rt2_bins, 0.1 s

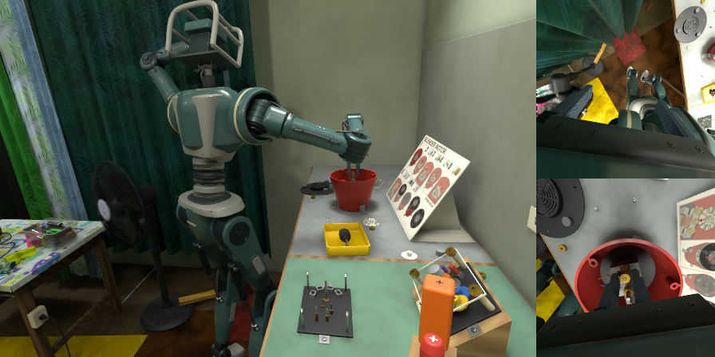R 471 -304 142, 0 1 -100, 57 -82 -1, 22. L 245 252 523, 0 0 -100, 0 -100 0, 110. Base. Camera -626 -983 541, 64 70 -30, 72 -69 -8

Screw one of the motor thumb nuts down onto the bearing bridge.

0 124 128 128 127 127 134 206 128 128 128 128 128 128 0 128 128 128
